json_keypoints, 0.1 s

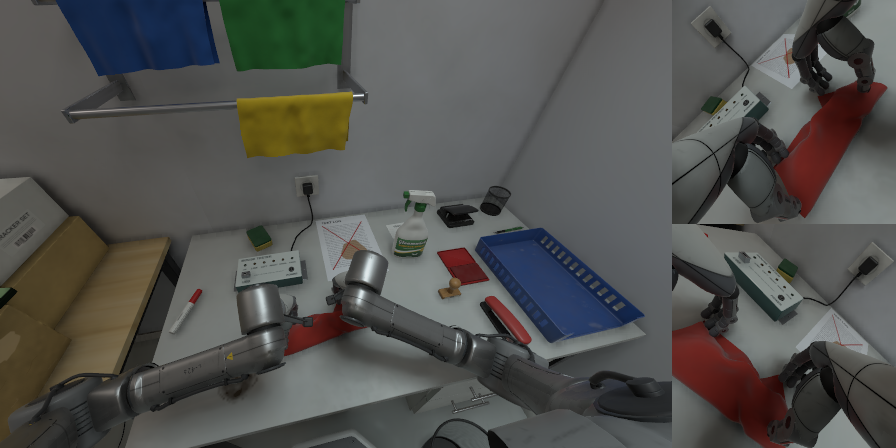R 466 -114 768, -26 -6 -96, 94 20 -26, 55, tips 13 15 134, 25 86 135, 6 87 136, -11 87 132. L 432 50 766, -25 6 -97, -95 20 26, 55, tips 13 -15 134, 25 -87 135, 7 -87 135, -11 -87 131. Base. Head -11 43. Camera 136 -17 1412, 72 -15 -68, -20 -98 0
{"right": {"points": [496.3, -107.2, 884.2, 430.1, -121.5, 778.3, 500.9, -106.4, 758.6], "thumb": [12.8, 15.2, 133.7], "index": [25.2, 86.2, 135.5], "middle": [6.4, 86.6, 135.6], "ring": [-11.1, 86.9, 131.5]}, "left": {"points": [461.6, 42.6, 882.3, 395.9, 57.1, 776.0, 467.2, 42.1, 756.6], "thumb": [12.7, -15.1, 134.3], "index": [24.6, -86.5, 135.1], "middle": [6.8, -86.9, 135.3], "ring": [-11.3, -86.8, 131.4]}, "base": [0.0, 0.0, 0.000], "head": [-0.200, 0.749]}

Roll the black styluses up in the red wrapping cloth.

{"right": {"points": [496.0, -107.2, 873.5, 429.9, -121.4, 767.4, 500.9, -106.3, 747.8], "thumb": [12.3, 15.1, 133.7], "index": [25.2, 86.4, 135.5], "ring": [-11.0, 87.1, 131.5]}, "left": {"points": [461.4, 42.9, 872.6, 395.6, 57.2, 766.2, 467.2, 42.2, 746.9], "thumb": [12.3, -14.9, 134.3], "index": [24.6, -86.7, 135.2], "ring": [-11.2, -87.8, 131.4]}, "base": [-0.1, 0.0, 0.000]}
